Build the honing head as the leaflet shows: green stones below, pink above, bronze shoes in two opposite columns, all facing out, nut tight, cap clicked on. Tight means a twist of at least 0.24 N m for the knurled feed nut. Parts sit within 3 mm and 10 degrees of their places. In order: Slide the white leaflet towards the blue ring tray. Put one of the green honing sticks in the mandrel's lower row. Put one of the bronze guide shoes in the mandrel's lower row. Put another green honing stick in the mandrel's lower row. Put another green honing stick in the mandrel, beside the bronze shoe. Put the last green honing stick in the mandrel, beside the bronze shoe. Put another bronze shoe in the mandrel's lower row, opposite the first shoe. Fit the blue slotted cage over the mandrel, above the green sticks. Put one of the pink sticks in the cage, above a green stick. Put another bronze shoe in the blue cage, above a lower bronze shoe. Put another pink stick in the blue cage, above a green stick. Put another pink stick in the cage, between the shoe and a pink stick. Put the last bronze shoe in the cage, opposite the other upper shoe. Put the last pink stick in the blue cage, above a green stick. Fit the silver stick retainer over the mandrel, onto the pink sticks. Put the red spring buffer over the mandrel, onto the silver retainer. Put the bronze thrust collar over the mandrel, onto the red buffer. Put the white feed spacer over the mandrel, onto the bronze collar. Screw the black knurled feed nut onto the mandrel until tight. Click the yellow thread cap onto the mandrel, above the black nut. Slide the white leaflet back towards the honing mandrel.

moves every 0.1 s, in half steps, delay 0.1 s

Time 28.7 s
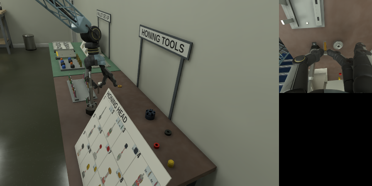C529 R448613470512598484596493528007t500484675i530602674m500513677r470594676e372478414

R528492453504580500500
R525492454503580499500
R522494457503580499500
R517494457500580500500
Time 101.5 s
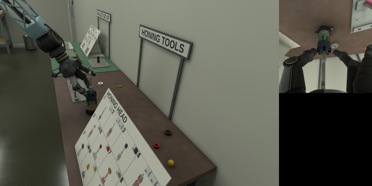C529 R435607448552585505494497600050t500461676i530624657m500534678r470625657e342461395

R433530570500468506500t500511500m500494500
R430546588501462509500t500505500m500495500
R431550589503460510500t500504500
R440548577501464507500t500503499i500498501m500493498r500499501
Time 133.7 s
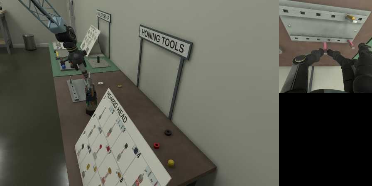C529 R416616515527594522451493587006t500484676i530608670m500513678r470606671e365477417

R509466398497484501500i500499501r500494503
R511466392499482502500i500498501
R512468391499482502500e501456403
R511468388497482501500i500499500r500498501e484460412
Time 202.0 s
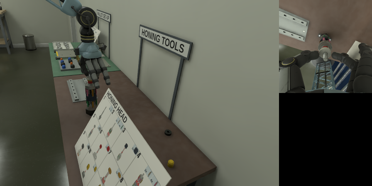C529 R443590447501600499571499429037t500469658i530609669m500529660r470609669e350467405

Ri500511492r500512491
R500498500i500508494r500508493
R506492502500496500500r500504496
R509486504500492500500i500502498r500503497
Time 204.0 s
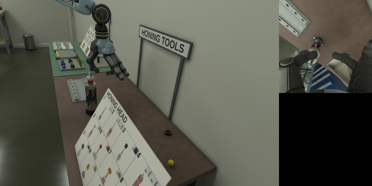C529 R461586453501600497596498472043t500465658i530621660m500531660r470620661e355480424

R596514492500422500500i500501499r500505496
R594516480501422498500r500503497
R592520471501424498500
R591522463499424497500r500505496e574518476
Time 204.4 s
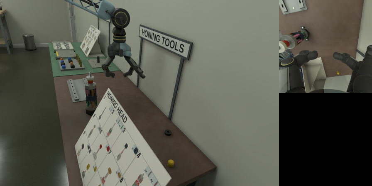C529 R482589452502600498595499531044t500466658i530625657m500533660r470621660e375485422

R588522458500424496500r500505496e571518473
R586522453500426496500e572516467
R588520449500426496500e574516461
R588520449500424496500e574518457
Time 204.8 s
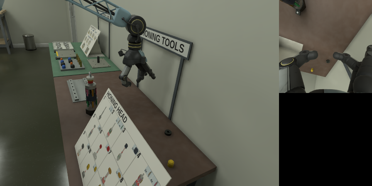C529 R501594443505600499563498578044t500466658i530625657m500533660r470624658e391490416

R586520449500424496500e573522454
R587524447500424496500e572526451
R587528445502426494500e573528448
R585532446502428494500
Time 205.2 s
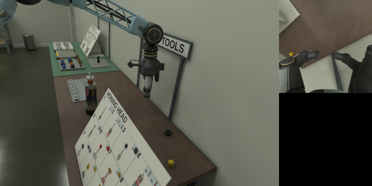C529 R520599432507600502509498600044t500466658i530625657m500533660r470625657e408495406

R576540451502432494500e568540454
R569548457502438496500e559552477
R561562462502448496500e550564499
R552578467503456497500e546574510
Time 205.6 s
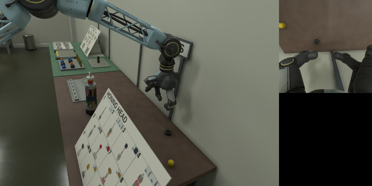C529 R537607422507600507459497591044t500466658i530625657m500533660r470625657e424505397

R536586476503466497500e535572521
R524586484502478496500e524560521
R512576492502488496500e520546515
R506566496501494498500e512538513
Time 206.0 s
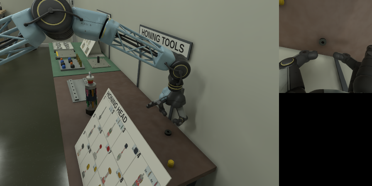C529 R546625416506599510436496577044t500466658i530625657m500533660r470625657e432521400

R503552497
R499538502
R500520500
hold
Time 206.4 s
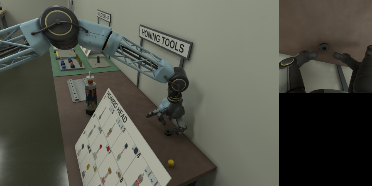C529 R547637416506599511434496575044t500466658i530625657m500533660r470625657e435528402

hold
hold
hold
R499510497
R497522492
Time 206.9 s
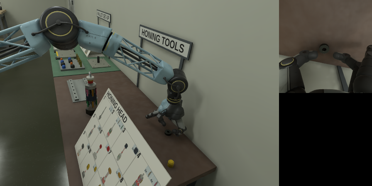C529 R547638416507599511434496575044t500466658i530625657m500533660r470625657e435528402

R499526493
R500522496t500503500m500498500
R499516497t500506500m500495500
R498510499t500506500
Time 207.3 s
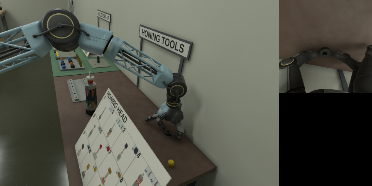C529 R547643415507599511434496575043t500466658i530625657m500532660r470625657e436530402

R498506499m500495500
Rt500503500m500495500
Rm500495500
Rm500495500
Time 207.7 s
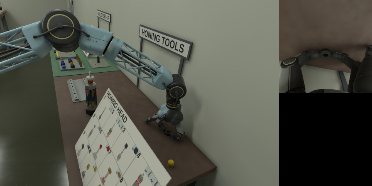C529 R547644414507599511434496575032t500471657i530625657m500527660r470625657e436530402

Rt500499500i500499501m500498499r500499501
Rt500501499i500495505m500494497r500495504
R500502500t500504498i500493506m500492496r500493506
R497492501i500492507r500493506
R496480500500498500500t500506499i500490508m500491497r500492506
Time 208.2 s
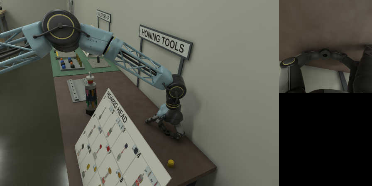C529 R547644414507599511434496575029t500471657i530621660m500524659r470621660e436530402

R488464502500496500500i500491506r500492506
R480454507500492500500i500493505r500492506e477464510
R467446512500488500500r500492505
R455442516500484500500i500494504r500492505
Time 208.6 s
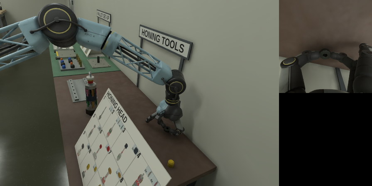C529 R544637415506599511431496573028t500472657i530610669m500524660r470612667e433524402

R443436518500480500500i500496502r500494504
R435430521500476500500i500498501r500493504
R428426523499474502500i500498501r500495503
R424424523499474502500i500496502r500498501e436426502
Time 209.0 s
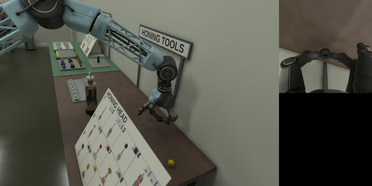C529 R533624419506599513421497562028t500472657i530605672m500524660r470604673e423509403

R418422525499474502500r500498501e430426502
R415418528499472502500e427426494
R411414527499474502500i500497502e425426489
R409414528499476502500
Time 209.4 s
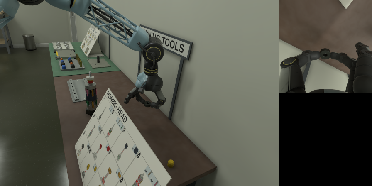C529 R515607424503599514411497545028t500472657i530601674m500524660r470600674e408492403

R405416531499478502500
R404420530497480503500i500500499r500499500
R400428533497482503500e417446481
R398438538499486502500i500500499r500499500e418450479
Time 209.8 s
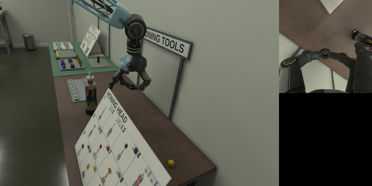C529 R494589430501599514404497529028t500472657i530599675m500524660r470599675e390476398

R397450540499490502500i500496502r500497501e423456477
R399460541499492502500e430462476
R403474542499494502500e437468479
R407482542499496502500
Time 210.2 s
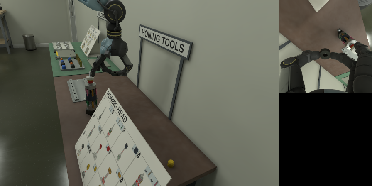C529 R472578439500599514402497521028t500472657i530597676m500524660r470596676e372466392

R414490541
R420496537
R431502532
R441508528499500502500
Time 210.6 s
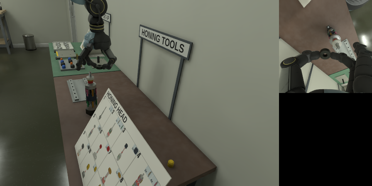C529 R453576447500599513402497519028t500472657i530595676m500524660r470596676e361461388

R457514521
R473516513499500502500
R489508506
hold
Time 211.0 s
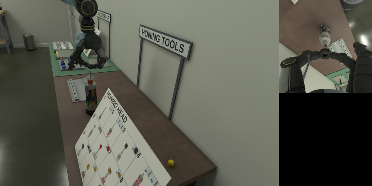C529 R444578452499599513402497519028t500472657i530595676m500524660r470596676e357459386

hold
R501500498
hold
hold
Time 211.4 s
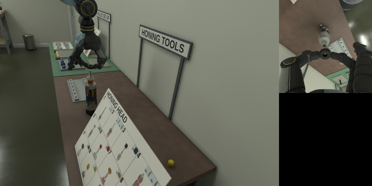C529 R443579452499599512402496519028t500472657i530595676m500524660r470596676e357459387

hold
R500500489
R499504480
R498504473
R499504476
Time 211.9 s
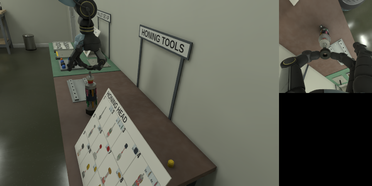C529 R443580449499599513402496519028t500472657i530595676m500524660r470596676e357459386

R499504487
R499508497
R501508503
R501508503
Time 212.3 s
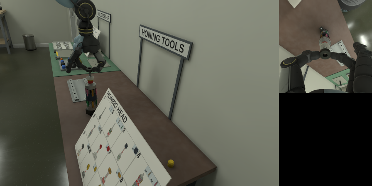C529 R443581447499599513402496519028t500472657i530595676m500524660r470596676e357458384

R499508502
R500510500
hold
R501502498
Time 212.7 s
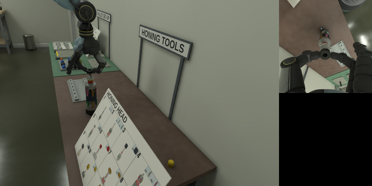C529 R443583447499599512402496519028t500472657i530595676m500524660r470596676e358459385

hold
R500500500
hold
hold
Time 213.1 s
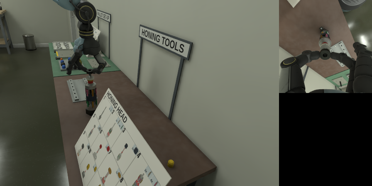C529 R443583447499599512402496519028t500472657i530595676m500524660r470596676e358459385

Rt500506497m500490496r500499501
Rt500507497m500489496
Rt500508497e505500493
Rm500488496r500499500e510498487
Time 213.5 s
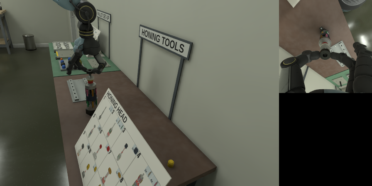C529 R443583447499599512402496519028t500473657i530595676m500523660r470595676e358459385

hold
Re510498487
Re514498482
hold
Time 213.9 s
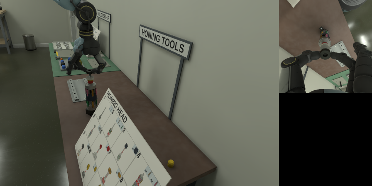C529 R443583447499599512402496519027t500473657i530595676m500524661r470594676e360459383

Re510498487
hold
Re511498485
Re513498484
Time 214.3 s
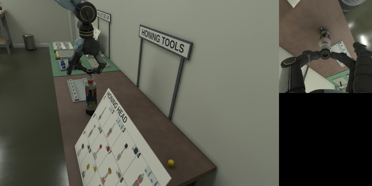C529 R443583447499599512402496519027t500473657i530595676m500524661r470594676e362458380

hold
R500506500e509500493
R500514500
R500518500
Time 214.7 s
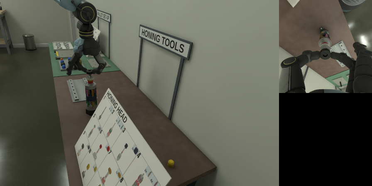C529 R443584447499599512402496519027t500473657i530595676m500524661r470594676e364458378

R500518500
R498514499500516500500
R499506497500540500500e485498509
R499502497500558500500
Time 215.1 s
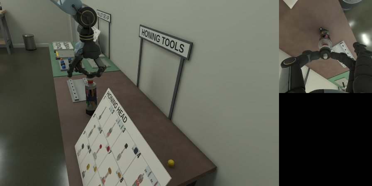C529 R443588447500599512404496528027t500473657i530595676m500524660r470594676e365459379

R498502499501568498500
R499500497501572498500
R498500499501574498500
R498502499500574500500
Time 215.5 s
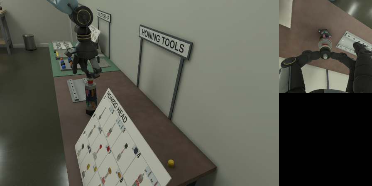C529 R443588447505599511425496566027t500473657i530595676m500524660r470594676e361458380

R498502499500574500500
R498500499500574500500
R498500499501574498500
R497500501501574498500t500506498m500487494
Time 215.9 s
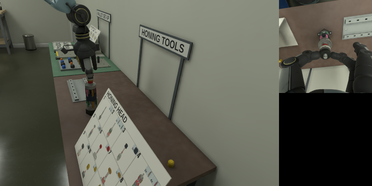C529 R443588447510599507471496596027t500473657i530595676m500524660r470594676e357458384

R496500500500576500500e478508532
R498502499498578499500
R497502501498578499500
R500500500500580500500
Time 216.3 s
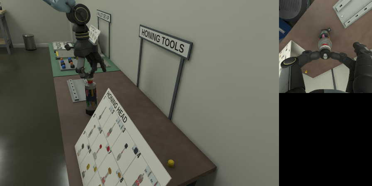C529 R443588447512599500528496596027t500473657i530595676m500524660r470594676e353460390

R500500500501584498500
R497502501501586498500
R497500501500588500500
R499500502500592500500
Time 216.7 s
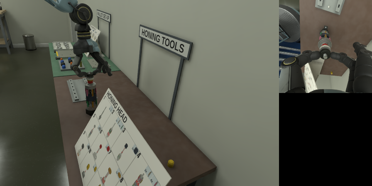C529 R443588447510599492584496554027t500473657i530595676m500524660r470594676e351463398

R499502502500594500500e486528555
R497502501500598500500
R499502502501600498500
R500502500501600498500
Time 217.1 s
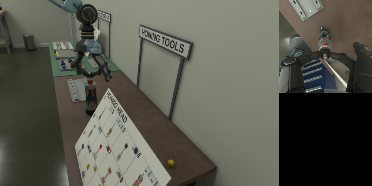C529 R443588447502599488599497484027t500473657i530595676m500524660r470594676e349468408

R499500502500600500500
R499502502500602500500
R500502500500602500500e493530545
R498500499500604500500
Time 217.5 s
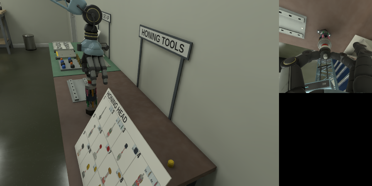C529 R443588447493599490559496420027t500473657i530595676m500524660r470595676e348474417

R500502500500604500500
R501502498501600498500
R498502499501598498500
R498502499500600500500e480528533
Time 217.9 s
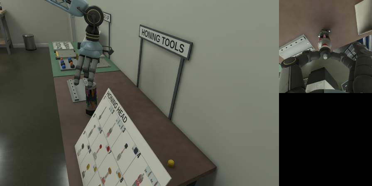C529 R443588447488599498486496401027t500473657i530595676m500524660r470595676e345480425

R499502497500600500500
R499502497500598500500
R499502497500594500500
R499502497500568500500
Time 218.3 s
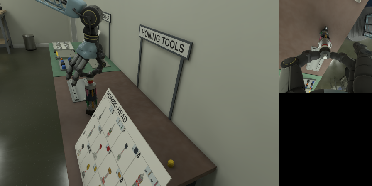C529 R443588447490599507422496438027t500473657i530595676m500523660r470595676e340485432

R499502497500530500500e494496498
Re506480479
Re511474472
Rm500489495e509474471
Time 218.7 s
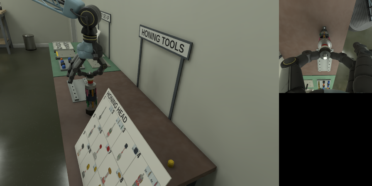C529 R443588447491599510410496457027t500473657i530595676m500523660r470595676e339485432

R499502497498514499500t500503499m500494498e502484484
R499502497500536500500t500499500m500499500
R498502499500536500500m500501500
hold
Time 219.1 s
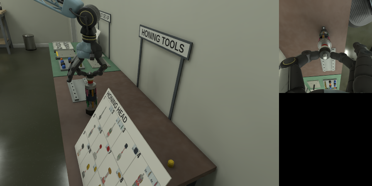C529 R443588447493599511404496473029t500471658i530595676m500523660r470595676e339482429

Rt500499500m500501500
Rm500502500
Rt500495501i500504498m500506500r500504498
Rt500493501i500516491m500507500r500516492
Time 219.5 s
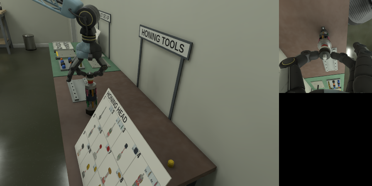C529 R443588447493599511403496476032t500470658i530595676m500525660r470595676e338483430

Rt500493501i500520488r500517491
Rt500498500i500520487r500516490
R500500500498498499500t500501500i500515489r500514490
R500500500489480495500i500510492r500513490e498496495
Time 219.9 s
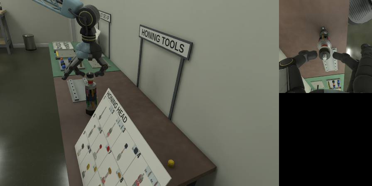C529 R443588447493599510403496476044t500464658i530616664m500532660r470613667e338483430

R500500500477456493500t500502500i500506495e502482479
R502500501481430492500r500504496
R502498501493410497500r500502498
R501498503500402500500i500501499r500502498
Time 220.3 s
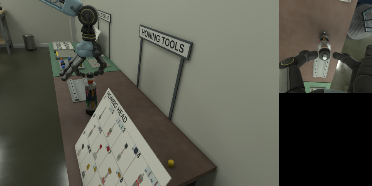C529 R443589447497600497420496440043t500466658i530624658m500532660r470622659e339480426

R502498501500400500500r500504496
R500500500500402500500
R499500502500404500500
R500498500500406500500r500504496
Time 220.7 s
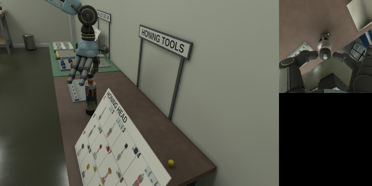C529 R443589447499600496474496403042t500466658i530625657m500532660r470622660e344473416

R500498500500406500500
R500500500500406500500
R500500500499408502500
R500500500499410502500
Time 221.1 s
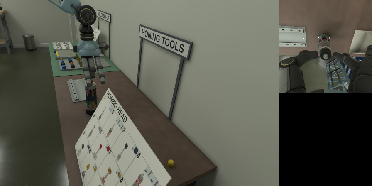C529 R443589447502600496553496415042t500466658i530625657m500532660r470622660e348467406

R500500500500410500500
R500498500500412500500
R500498500500414500500
R500500500500416500500
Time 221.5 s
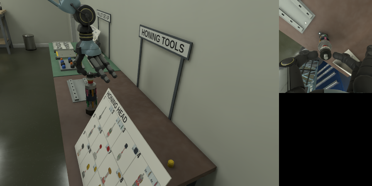C529 R443588447504600498592496460042t500466658i530625657m500532660r470622660e353464399

R498500499499416502500
R500500500499416502500
R500500500499416502500
R500500500500418500500
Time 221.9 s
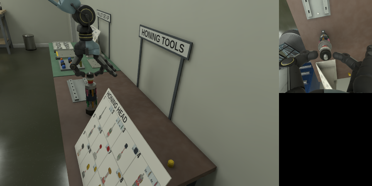C529 R443589447504600501595496532042t500466658i530625657m500532660r470622660e356462392

R500498500500418500500
R501498498499416502500e512498486
R501500498499416502500
R500502500499416502500
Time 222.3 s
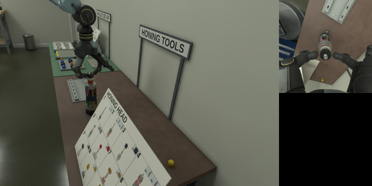C529 R443588447502600503557497582042t500466658i530625657m500532660r470622660e360461388

R500500500500418500500
R500500500500418500500
R498500499499416502500
R501500498499416502500
